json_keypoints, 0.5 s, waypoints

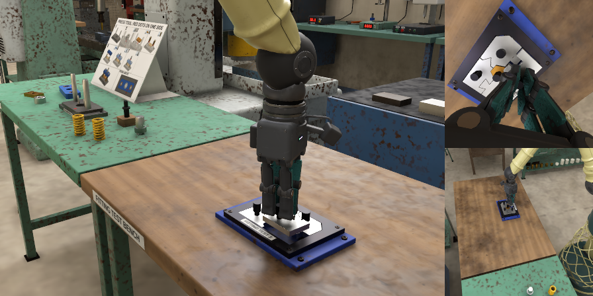R 576 -527 68, 0 0 -100, -99 -17 0, 9. Camera 11 -863 406, 73 59 -35, 63 -78 -1
{"arm": {"points": [575.9, -527.2, 188.1, 589.7, -525.0, 68.1, 561.5, -529.7, 68.2]}}

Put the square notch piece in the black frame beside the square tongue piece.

{"arm": {"points": [575.1, -526.7, 183.2, 585.0, -525.3, 63.2, 565.1, -528.7, 63.2]}}
